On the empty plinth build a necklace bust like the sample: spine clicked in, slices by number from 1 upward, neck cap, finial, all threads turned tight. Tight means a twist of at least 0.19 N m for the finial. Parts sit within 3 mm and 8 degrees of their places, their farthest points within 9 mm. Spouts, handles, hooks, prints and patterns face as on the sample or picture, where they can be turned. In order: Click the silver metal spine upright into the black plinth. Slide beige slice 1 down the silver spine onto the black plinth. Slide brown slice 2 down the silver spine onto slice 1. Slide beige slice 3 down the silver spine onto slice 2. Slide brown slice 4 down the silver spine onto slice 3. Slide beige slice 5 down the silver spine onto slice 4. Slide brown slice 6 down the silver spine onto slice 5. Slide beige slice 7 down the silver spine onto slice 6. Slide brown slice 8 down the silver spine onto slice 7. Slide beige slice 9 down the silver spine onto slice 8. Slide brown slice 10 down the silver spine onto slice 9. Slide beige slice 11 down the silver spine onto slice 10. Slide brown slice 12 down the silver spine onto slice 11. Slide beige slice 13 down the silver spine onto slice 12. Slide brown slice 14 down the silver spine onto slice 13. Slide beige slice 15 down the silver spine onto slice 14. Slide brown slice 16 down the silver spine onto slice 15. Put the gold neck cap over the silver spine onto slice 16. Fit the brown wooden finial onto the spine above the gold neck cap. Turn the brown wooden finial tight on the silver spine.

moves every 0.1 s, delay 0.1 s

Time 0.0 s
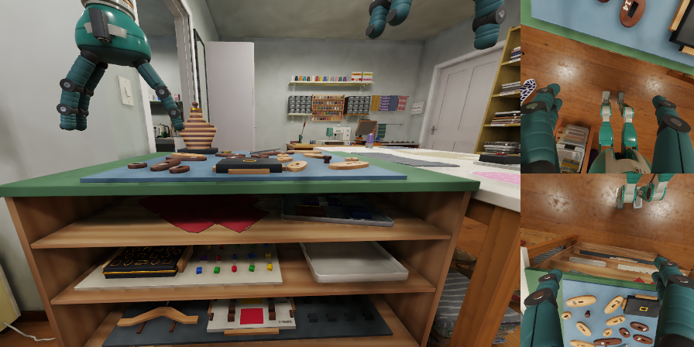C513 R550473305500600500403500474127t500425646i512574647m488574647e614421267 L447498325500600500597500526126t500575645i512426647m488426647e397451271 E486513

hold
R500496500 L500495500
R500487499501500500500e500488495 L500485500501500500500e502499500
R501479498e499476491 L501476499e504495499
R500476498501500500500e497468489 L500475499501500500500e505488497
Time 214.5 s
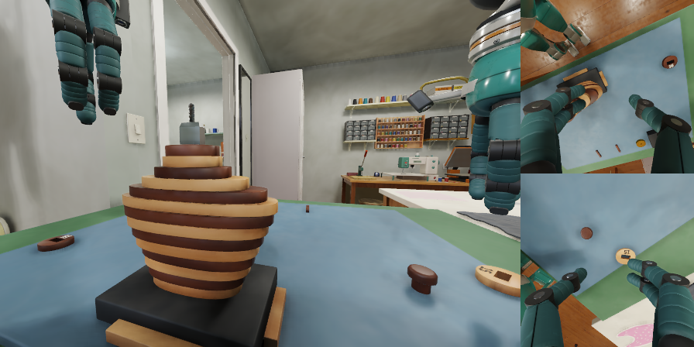C505 R570513300501600500579499562058t500462645i512537646m488536646e626442254 L452487302501600500428501569062t500540645i512461646m488461647e387445269 E500505

R519536508500510500500 L484500511500509501500
R509522504 L489499508501506500500
R503509501501501500500 L491499506501505500500
R500502500 L495499503
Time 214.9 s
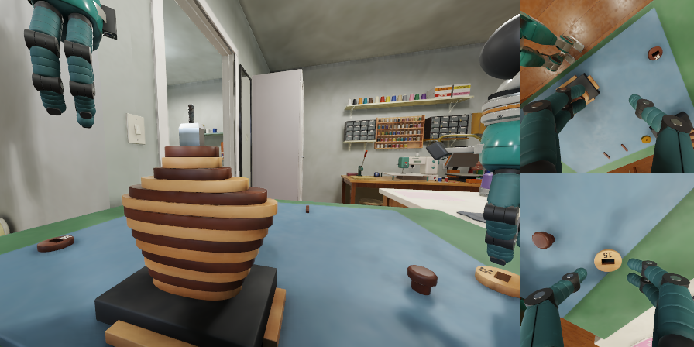C505 R579528304501600499588500548058t500462645i512537646m488536646e628447253 L444486307501600499440501580062t500540645i512461646m488461647e384447267 E500505

L498500501500501500500
hold
hold
R499507500
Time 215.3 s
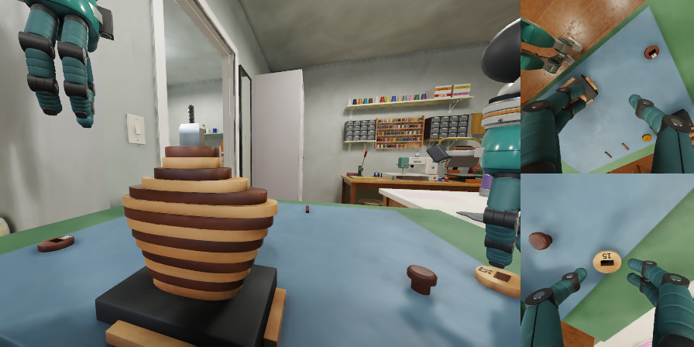C505 R579528304501600500588499548058t500462645i512537646m488536646e629447253 L443486308501600500442501582062t500540645i512461646m488461647e383447266 E500505

R498515500
R499517499
R499515499
R500513500
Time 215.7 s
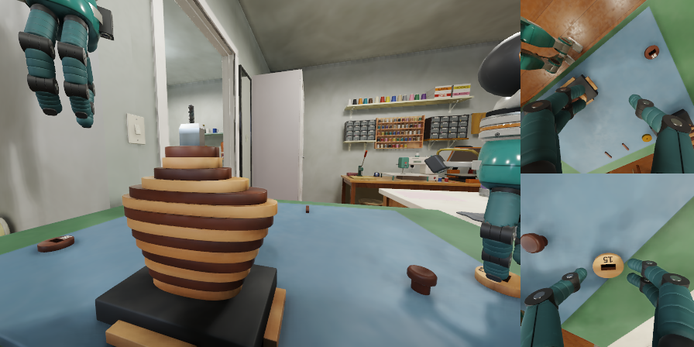C505 R579533304501600500587499548058t500462645i512537646m488536646e628448255 L443486308501600500442501581062t500540645i512461646m488461647e383447266 E500505

R500511500501499500500
R500506500
hold
hold
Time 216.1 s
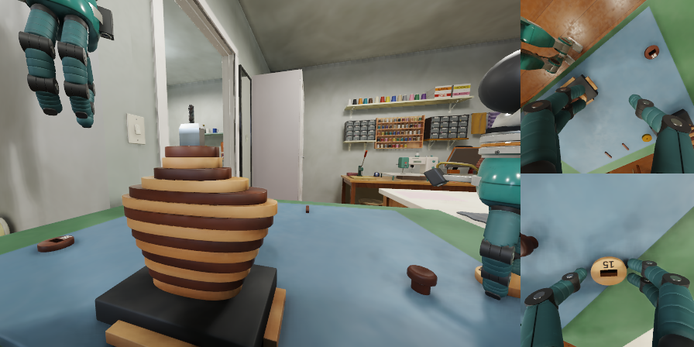C505 R579537304501600501587499549058t500462645i512537646m488536646e628449256 L443486308501600500442500581062t500540645i512461646m488461647e383447266 E500505

R500501500t500508500i500492500m500492500
R500501500499501501500t500512500i500488500m500488500
Rt500512500i500488500m500488500
R500502500500500500500t500501500i500498500m500499500
Rt500505498i500496499m500496499
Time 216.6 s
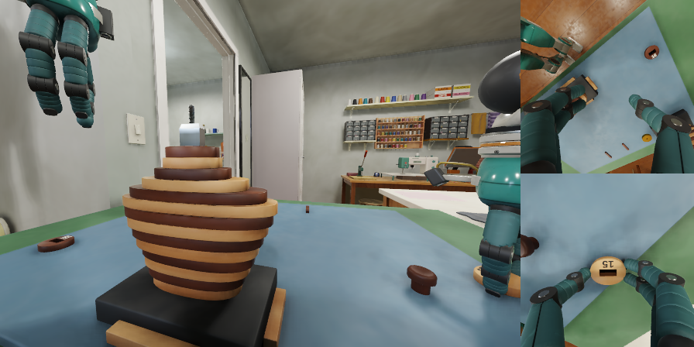C505 R579537304500600500588500548046t500468646i512531647m488531647e628449256 L443486308501600500442500581062t500540645i512461646m488461647e383447267 E500505

Rt500510497i500492498m500492498
R500502500t500511497i500491498m500490498
Rt500513497i500489498m500488497
R500501500
R500499500
R500495500
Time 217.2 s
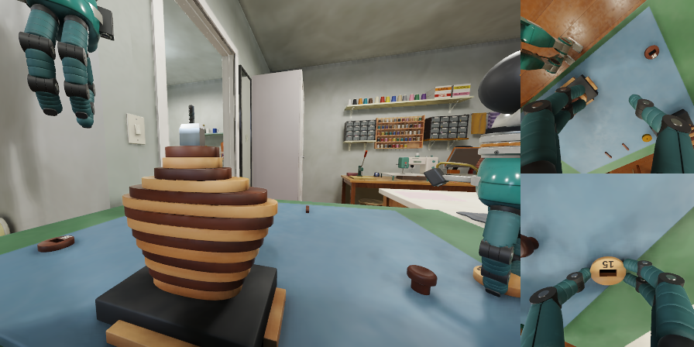C505 R579537304500600501587499549045t500469645i512530646m488530646e628449256 L443486308501600500442501581062t500540645i512461646m488461647e383447267 E500505

R499483500500499500500
R494470500500496500500
R480461499500485500500e493486502
R464456498500472500500e486481511
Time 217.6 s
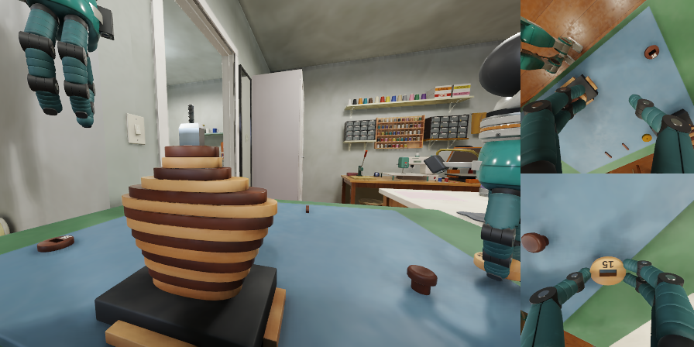C505 R578530304500600501586500551044t500469645i512530646m488530646e628448254 L443486308501600500442500581062t500540645i512461646m488461647e383447267 E500505

R451456497500463500500e478478520
R444458496500459500500
R443458496500457500500
R443459496500457500500
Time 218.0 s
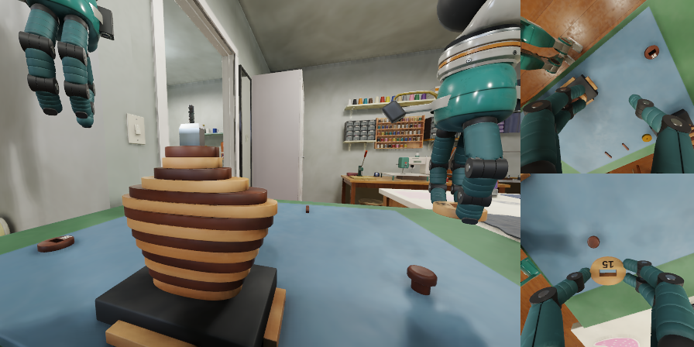C505 R559512303500600501551499586044t500469645i512530646m488530646e620439262 L443486308501600500442500581062t500540645i512461646m488461647e384447267 E500505

R442459497500456500500
R442459497500456500500e457480524
R442458496500457500500e454479520
R442459496500457500500e452483519 L500500500
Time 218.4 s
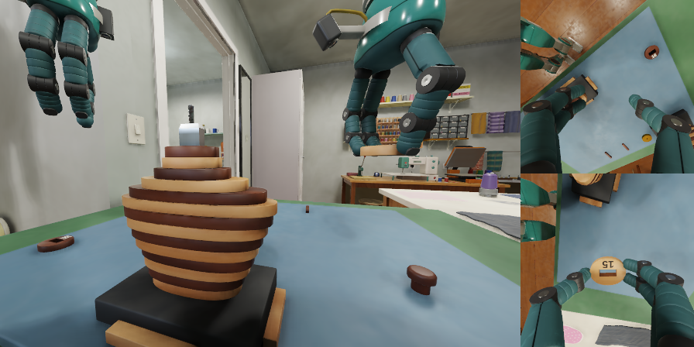C505 R534494301500600501489499599044t500469645i512530646m488530646e603430273 L443486308500600500442500581062t500540645i512461646m488461647e383447267 E500505

R441463496500456500500e449488519
R439468496500455501500e446493518
R436479496500455501500e442498517
R436492496500458501500e440504516
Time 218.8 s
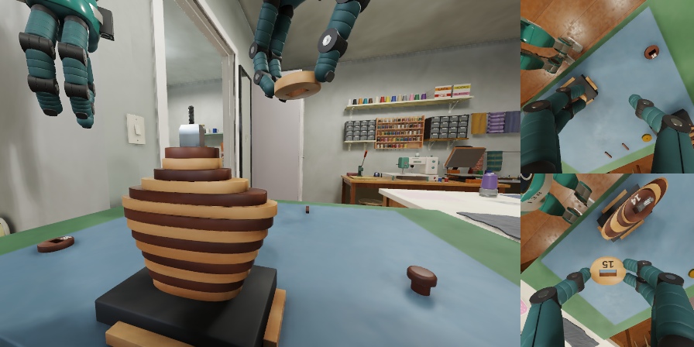C505 R509477299500600501430499572044t500469645i512530646m488530646e581425281 L443486308500600500442500581062t500540645i512461646m488461647e384447267 E500505

R448507497501467501500e452508512
R464517497501478501500
R483514499500489501500
R495506500
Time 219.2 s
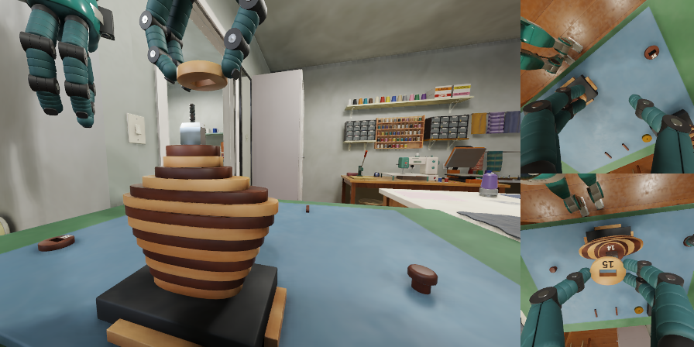C505 R486478297500600500404500529044t500469645i512530646m488530646e560427286 L443486308501600500442501581062t500540645i512461646m488461647e384447267 E500505

hold
hold
hold
R501505500501497500500
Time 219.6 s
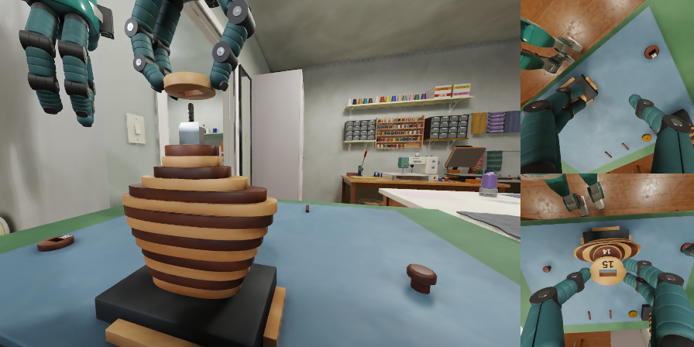C505 R485480297499600500404499526044t500469645i512530646m488530646e559428287 L443486308501600500442500581062t500540645i512461646m488461647e383447267 E500505

R501510499501495499500
R500514498
R500518499
R500518500
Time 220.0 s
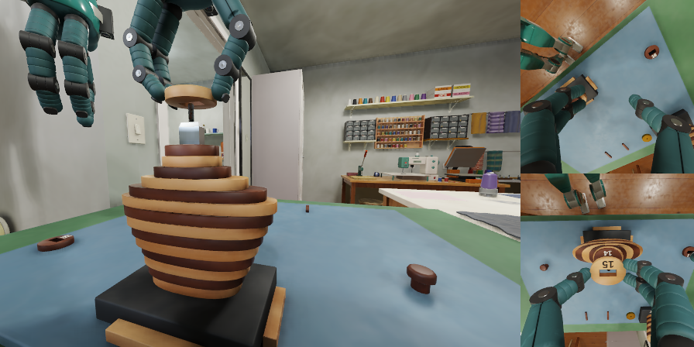C505 R485484297500600501402500522044t500469645i512530646m488530646e559430288 L443486308501600500442501581062t500540645i512461646m488461647e383447267 E500505

R500517500
R500516500
R501517499t500509498i500493499m500491498
R501510499t500503500i500498500m500497500e501500500
